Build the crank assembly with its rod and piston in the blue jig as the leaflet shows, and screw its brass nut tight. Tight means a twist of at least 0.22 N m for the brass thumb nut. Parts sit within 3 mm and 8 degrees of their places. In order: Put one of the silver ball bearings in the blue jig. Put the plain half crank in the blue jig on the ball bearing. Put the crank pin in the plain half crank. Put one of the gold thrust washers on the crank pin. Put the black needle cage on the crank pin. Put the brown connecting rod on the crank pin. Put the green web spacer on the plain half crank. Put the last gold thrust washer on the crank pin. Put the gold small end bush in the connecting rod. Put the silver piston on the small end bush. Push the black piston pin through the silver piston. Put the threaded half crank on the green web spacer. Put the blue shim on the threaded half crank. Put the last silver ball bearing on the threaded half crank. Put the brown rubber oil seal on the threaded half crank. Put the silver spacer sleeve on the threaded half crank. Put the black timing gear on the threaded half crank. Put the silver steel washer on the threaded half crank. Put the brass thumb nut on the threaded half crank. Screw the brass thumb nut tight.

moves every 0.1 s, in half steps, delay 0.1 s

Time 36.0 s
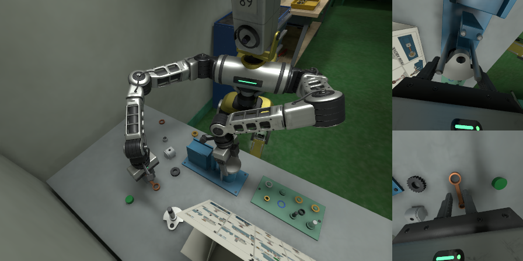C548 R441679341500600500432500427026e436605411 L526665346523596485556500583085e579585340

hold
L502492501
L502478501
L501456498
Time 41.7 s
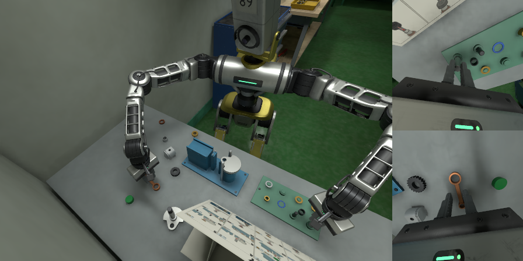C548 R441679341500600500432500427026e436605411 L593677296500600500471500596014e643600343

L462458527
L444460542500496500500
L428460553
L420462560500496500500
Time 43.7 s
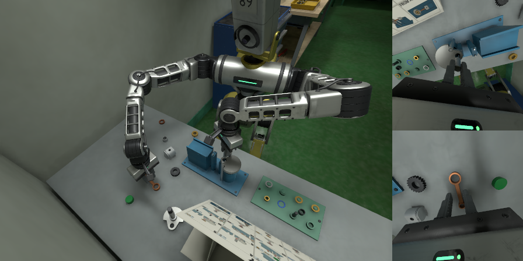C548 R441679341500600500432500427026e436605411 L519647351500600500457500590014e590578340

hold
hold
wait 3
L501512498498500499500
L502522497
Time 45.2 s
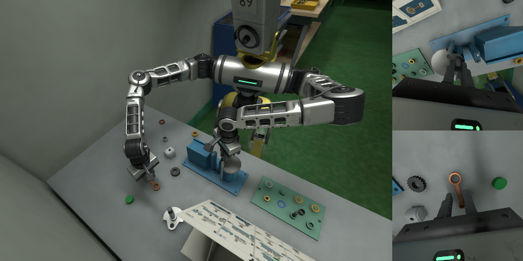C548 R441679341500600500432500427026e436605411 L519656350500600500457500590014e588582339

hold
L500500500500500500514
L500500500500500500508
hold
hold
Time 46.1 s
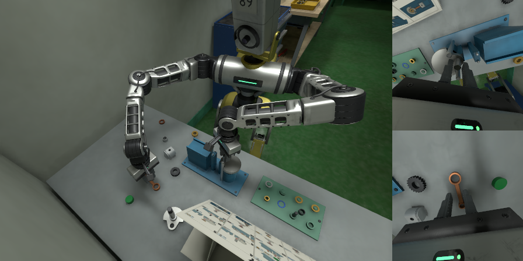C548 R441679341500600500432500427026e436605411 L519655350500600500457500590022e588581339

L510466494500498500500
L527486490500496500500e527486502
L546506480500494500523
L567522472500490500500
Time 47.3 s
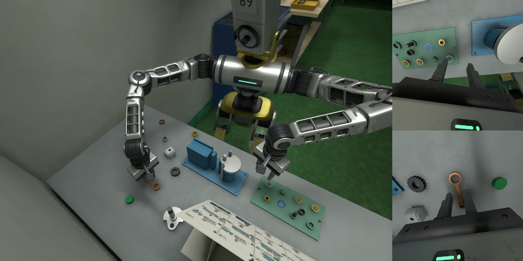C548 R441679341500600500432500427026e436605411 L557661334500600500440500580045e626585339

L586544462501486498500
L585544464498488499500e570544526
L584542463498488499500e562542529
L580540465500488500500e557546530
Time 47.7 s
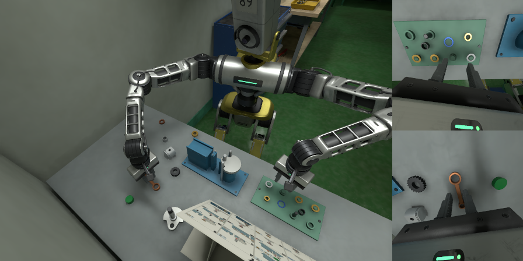C548 R441679341500600500432500427026e436605411 L576670325500600500433500574045e642594344

L565532471500490500500e547544527
L546522480500494500500e529526519
L526512487498496499500
hold
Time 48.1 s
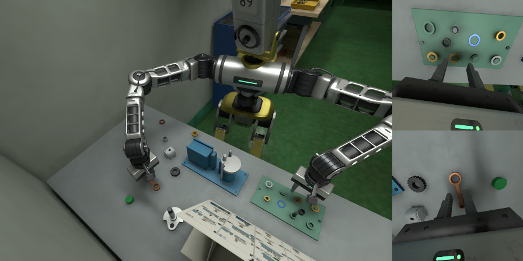C548 R441679341500600500432500427026e436605411 L590677319500600500428499569045e652602350

L503500499
L500500500
hold
hold
L498508499
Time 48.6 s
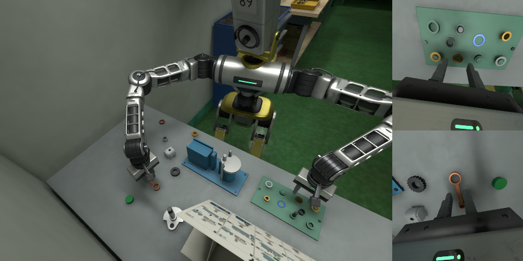C548 R441679341500600500432500427026e436605411 L591678319500600500427500568045e653602350

L498518499
L500530500
L500536500
L498530499
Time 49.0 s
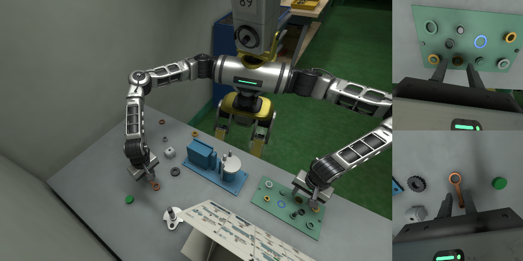C548 R441679341500600500432500427026e436605411 L591683318500600500427500568045e652603349

L500520500
hold
hold
hold
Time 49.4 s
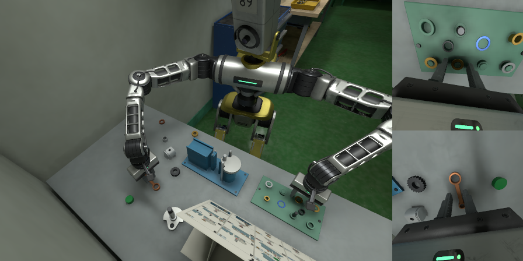C548 R441679341500600500432500427026e436605411 L591686318500600500427500568045e651604349

L500500500500500500478
hold
hold
hold
L500492500
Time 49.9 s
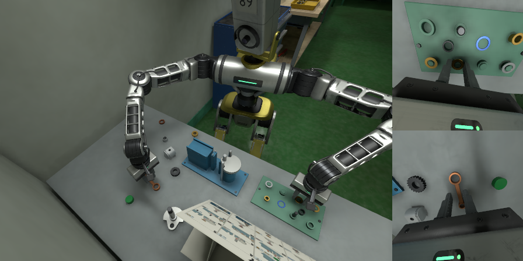C548 R441679341500600500432500427026e436605411 L591686318500600500427500568028e651604349

L500478500
L494468503
L483466509
L465464517500498500500
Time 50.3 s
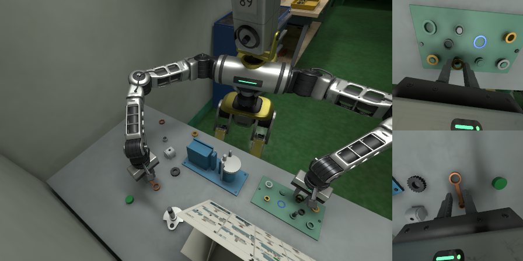C548 R441679341500600500432500427026e436605411 L590682319500600500427500568028e652603349

L443462527501496498500
L426458536501496498500e457470471
L419456541500494500500e446464469
L415452544502494501500e439464470
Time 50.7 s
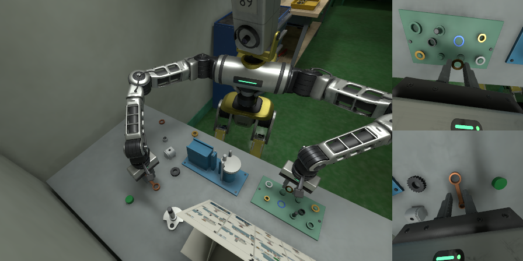C548 R441679341500600500432500427026e436605411 L578673325501600500425501566028e646599345

L415452544502494501500e435468472
L413452543e429466475
L413452543500496500500
L415452544500494500500
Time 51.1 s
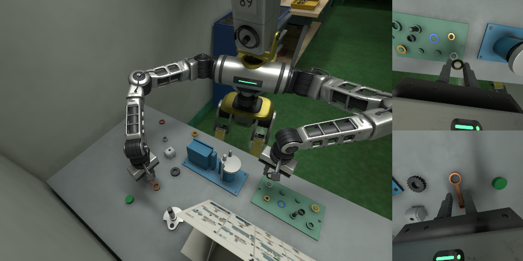C548 R441679341500600500432500427026e436606411 L559663335500600500423500564028e631592339

L415452544502494501500
L413454543502494501500
L412456544500494500500
L412462544499494502500e411468507
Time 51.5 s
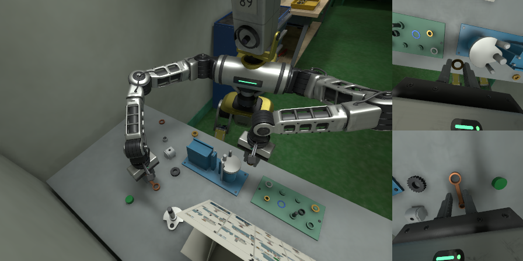C548 R441679341500600500432500427026e436605411 L541653344501600500420500560028e613585336

L413470543499494502500
L426480536
L447490527500498500500
L470496515
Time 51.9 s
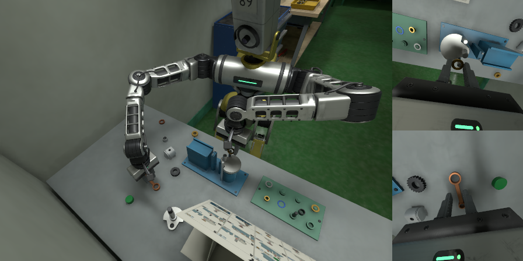C548 R440679341500600500432500427026e436605411 L524647353501600500418501557028e595580338

hold
hold
hold
hold
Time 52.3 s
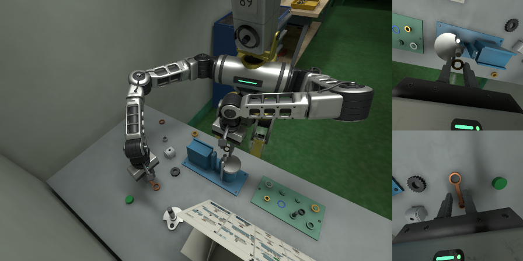C548 R441679341500600500432500427026e436605411 L521646354500600500418500557028e591579339

L500500500
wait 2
L494504490
L489512480
L490522481
L494526490
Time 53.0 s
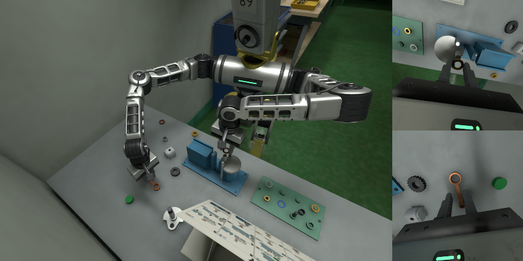C548 R441679341500600500432500427026e436605411 L520648352501600500418500557028e590581339

L498524496
L500522500
L500526500
L500532500
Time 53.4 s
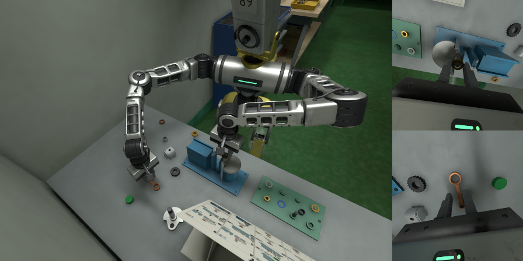C548 R441679341500600500432500427026e436605411 L520653351501600500418500557028e589583338

L500530500
L500524500
L500514500
hold
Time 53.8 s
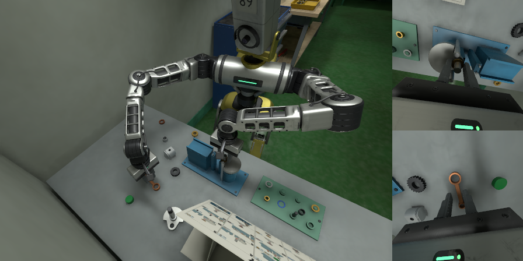C548 R441679341500600500432500427026e436605411 L520659350501600500418500557028e588586337

hold
L500500500500500500514
L500500500500500500508
hold
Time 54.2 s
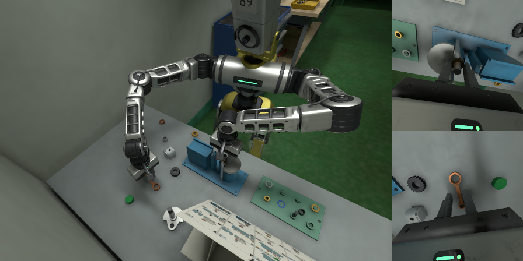C548 R441679341500600500432500427026e436605411 L520660350500600500418500557041e588586337

hold
L500496500
L500486500
L500470500
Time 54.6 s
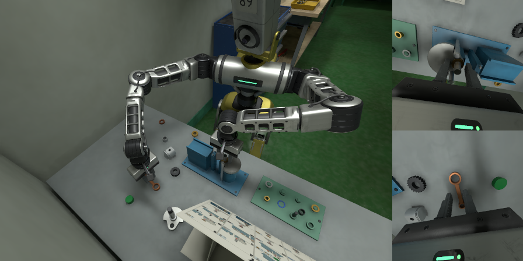C548 R441679341500600500432500427026e436605411 L520659350500600500418500557036e588586337

L500452500
L501442498
L507454495
L519476488
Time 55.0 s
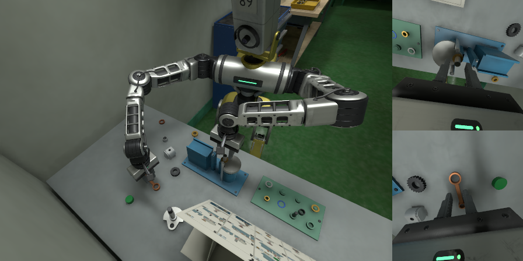C548 R441679341500600500432500427026e436605411 L520650350500600500418500557036e590582338

L541500477500498500500
L559516465500496500503e561504491
L574526455e574510492
L583528448500498500500
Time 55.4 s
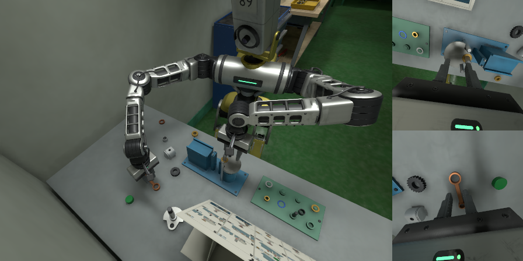C548 R441679341500600500432500427026e436605411 L528649346500600500417500555038e598582337

L585530448500496500500
L585530448500496500500
L584530449501496498500
L584532449501496498500
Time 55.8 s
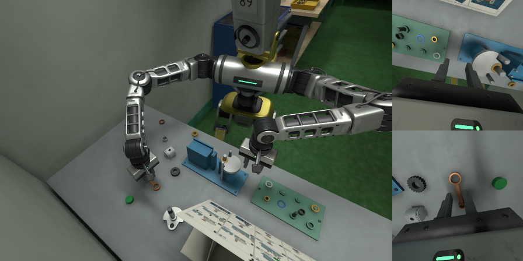C548 R441679341500600500432500427026e436605411 L545655334500600500416500554039e617586336

L584534449500496500500
L584536449500496500500e565522519
L584538449500496500500
L583536448498496499500
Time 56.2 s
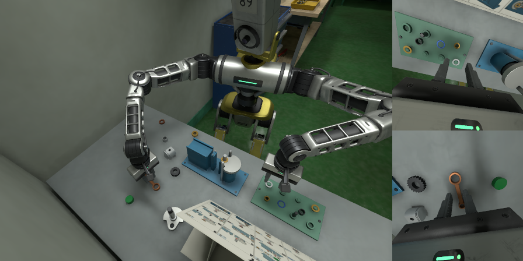C548 R441679341500600500432500427026e436605411 L564662324500600501414499551039e632592340

L582538450498496499500
L582538450500496500500
L571536456
L557532466500498500500
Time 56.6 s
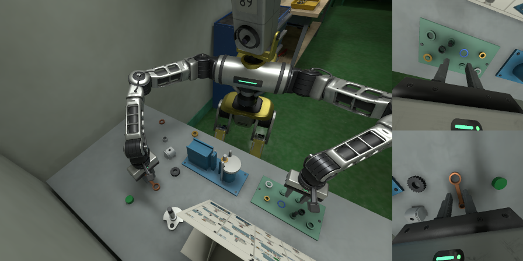C548 R441679341500600500432500427026e436605411 L581670313500600500413499549039e644598344

L535530479498498499500
L518526489
L506516497
hold
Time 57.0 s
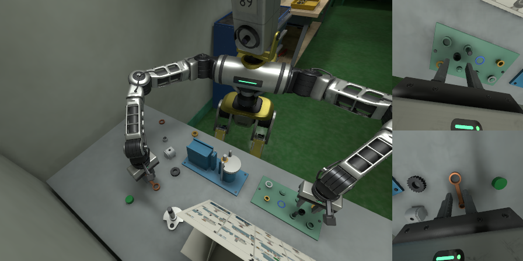C548 R441679341500600500432500427026e436605411 L590677307500600500412500548039e648602346

hold
hold
L498500499
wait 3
L498510499
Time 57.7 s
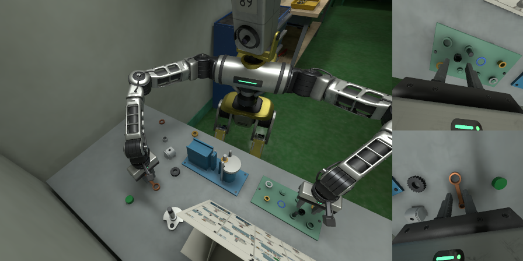C548 R441679341500600500432500427026e436605411 L590678307500600500412500548039e647602346

L498522499e489502491
L498538499e489504491
L500544500
L500538500
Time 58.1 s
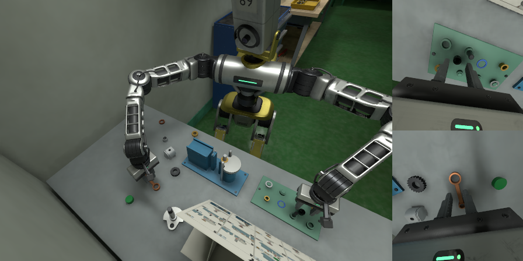C548 R441679341500600500432500427026e436605411 L590682307500600500412500548039e646602345

L500522500
L500510500
hold
hold
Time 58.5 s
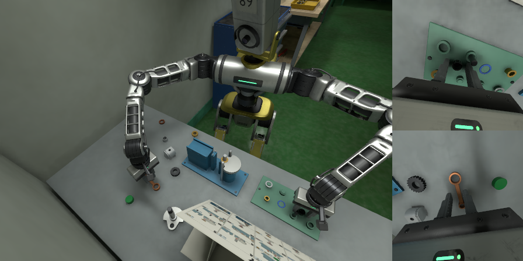C548 R441679341500600500432500427026e436605411 L590688307500600500412500548039e645604344

L500500500500500500461
hold
hold
hold
